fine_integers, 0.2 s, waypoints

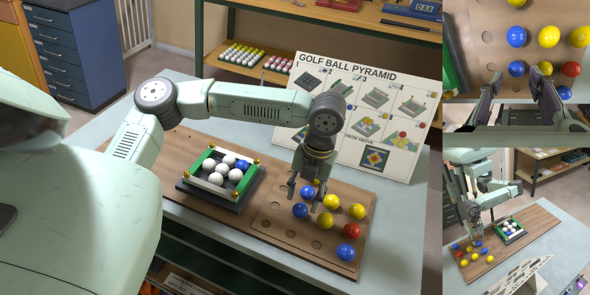R 550 -392 83, 0 0 -100, -25 -97 0, 51. Base. Camera -50 -296 703, 75 14 -64, 22 -98 4
54988,-39245,8255,31159,-3996,-21,5089,0,0,0

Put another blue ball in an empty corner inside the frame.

55096,-39334,7151,31151,-3985,-28,5087,-51,41,1
